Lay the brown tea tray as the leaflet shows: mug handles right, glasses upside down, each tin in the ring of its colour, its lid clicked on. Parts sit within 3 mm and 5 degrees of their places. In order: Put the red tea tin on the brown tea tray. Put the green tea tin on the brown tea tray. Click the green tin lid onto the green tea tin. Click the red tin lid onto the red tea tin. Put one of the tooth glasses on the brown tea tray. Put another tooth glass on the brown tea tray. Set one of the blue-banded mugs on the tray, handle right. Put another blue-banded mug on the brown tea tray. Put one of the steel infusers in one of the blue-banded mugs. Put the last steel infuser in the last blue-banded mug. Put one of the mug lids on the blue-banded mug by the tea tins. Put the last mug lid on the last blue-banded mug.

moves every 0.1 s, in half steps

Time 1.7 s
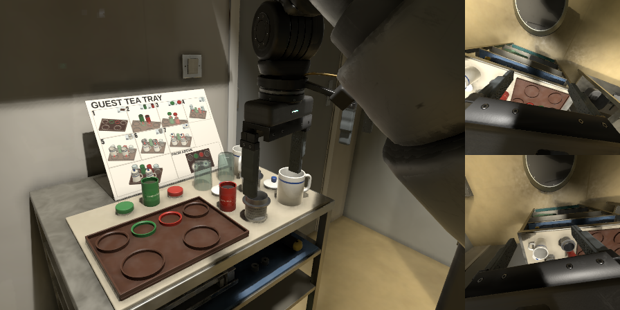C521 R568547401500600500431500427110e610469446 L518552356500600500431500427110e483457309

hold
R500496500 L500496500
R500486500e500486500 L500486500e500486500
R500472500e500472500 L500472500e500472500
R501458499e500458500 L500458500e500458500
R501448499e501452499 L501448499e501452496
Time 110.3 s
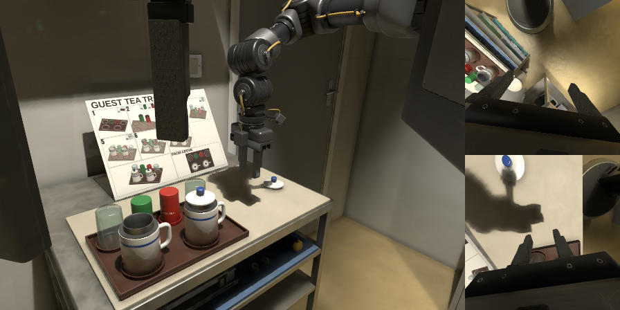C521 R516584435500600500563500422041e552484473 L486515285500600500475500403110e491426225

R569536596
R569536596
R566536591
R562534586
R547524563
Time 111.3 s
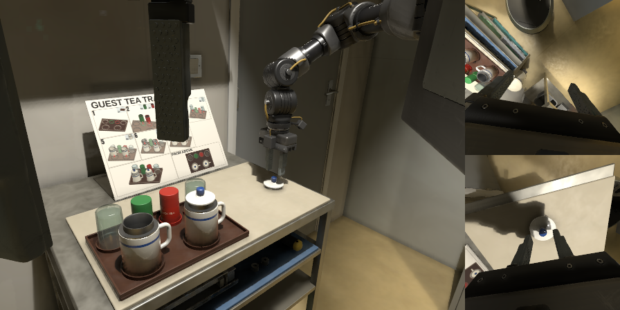C521 R537595463500600500563500422041e582489481 L486515284500600500475500403110e491426225

hold
R500518500
R499536498500500500484
R499540498
R498530499
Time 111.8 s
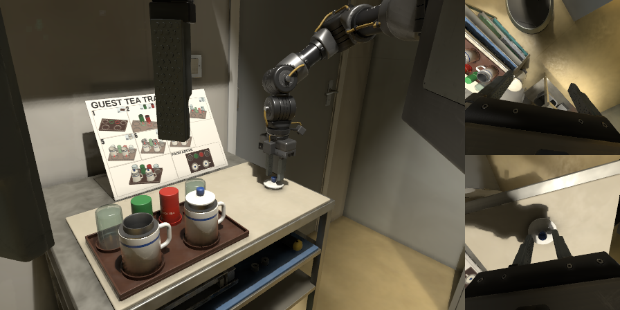C521 R537600463500600500563500422037e580491480 L486515285500600500475500403110e491426225

R500516500
hold
hold
R499498498500500500475
hold
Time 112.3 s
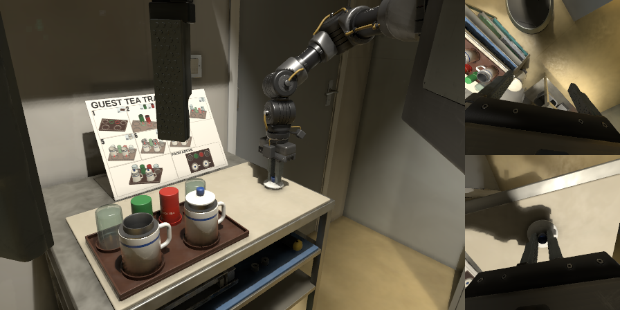C521 R537603463500600500563500422019e579492480 L486515285500600500475500403110e491426225

hold
R500500500
hold
hold
R500484500
R500466500
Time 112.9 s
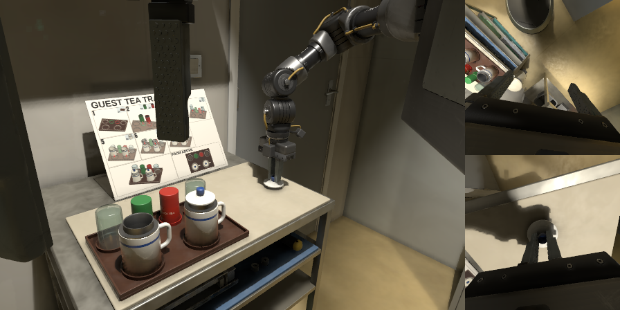C521 R537601463500600500563500422016e579492480 L486515285500600500475500403110e491426225

R498434501
R500410500
R499394496
R495390491e521462502 Le501500502
R477394474e494462502
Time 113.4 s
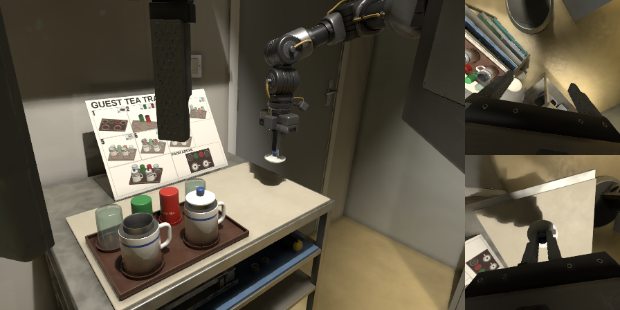C521 R536581462500600500563500422016e587484481 L486515285500600500475500403110e491426225

R458404452e460464498
R440434428e420466493
R427462412e388466482
R418484404e367464470
R418494402e369468463
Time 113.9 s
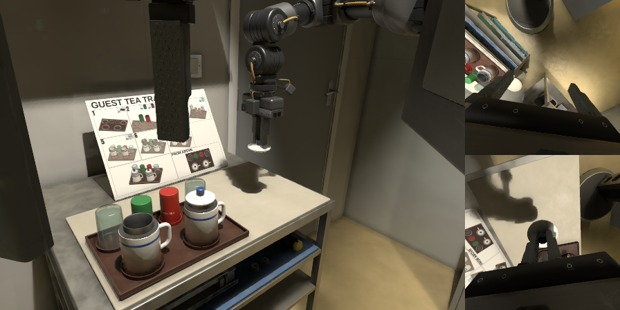C521 R520566443500600500563500422016e567476478 L486515285500600500475500403110e491426225

R421498405e377478454
R423500405e381490447
R423500405e384494437
R420498403e392494435
R421500405e397496425
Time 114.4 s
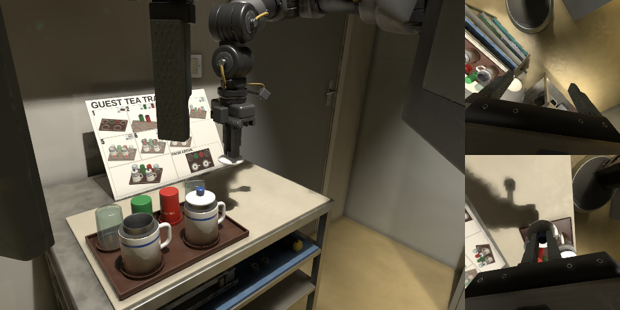C521 R500566419500600500563500422016e537472464 L486515285500600500475500403110e491426225

R421498405
R422500405
R423498406
R423500406
R421502407e431502404
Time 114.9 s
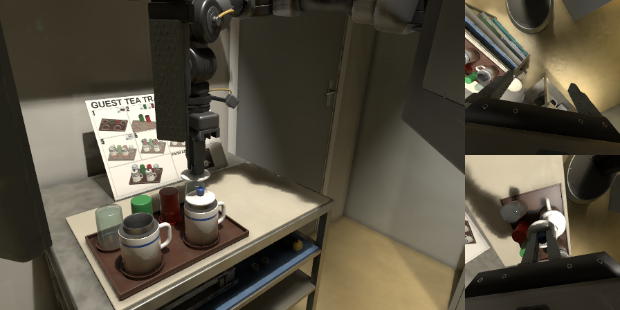C521 R481566396501600500563500422016e515473443 L486515285500600500475500403110e491426225

R420506403e435502399
R421512407
R424518408
R430520417
R447516437
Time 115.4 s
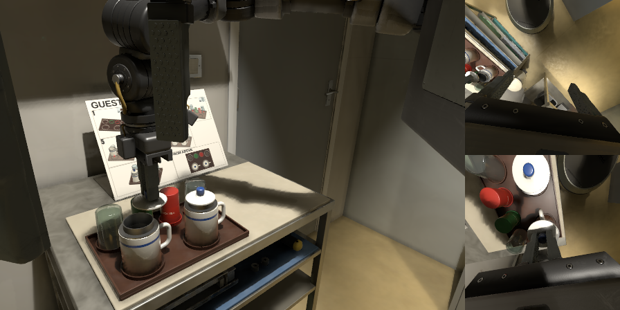C521 R462570374501600500563499422016e501477417 L486515284500600500475500403110e491426225

R467510462
R485506484
hold
hold
hold
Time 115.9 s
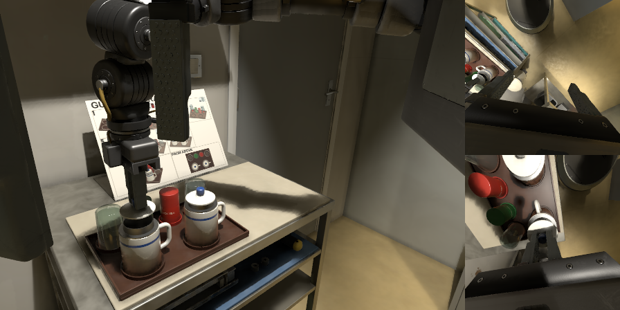C521 R459571370500600500563500422016e499478410 L486515285500600500475500403110e491426225

hold
R499508498
R498518501
R498526501
R500524500
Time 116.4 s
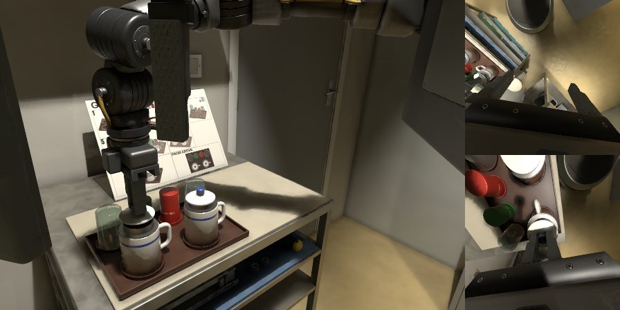C521 R458574370500600500563500422016e499480409 L486515284500600500475500403110e491426225

R502520499
R500512500
hold
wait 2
R500500500500500500512
hold
